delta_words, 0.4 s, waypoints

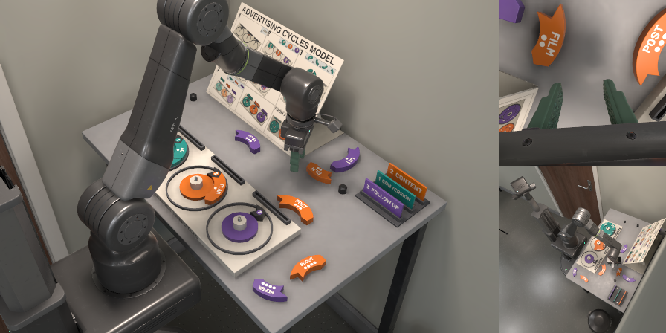R 120 966 1062, 0 100 0, -34 0 -94, 46. Base. Camera 1040, 0 68 73, 100 0 0

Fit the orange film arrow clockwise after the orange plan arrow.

R right 58 down 8 away 19 cw 27 B500500500
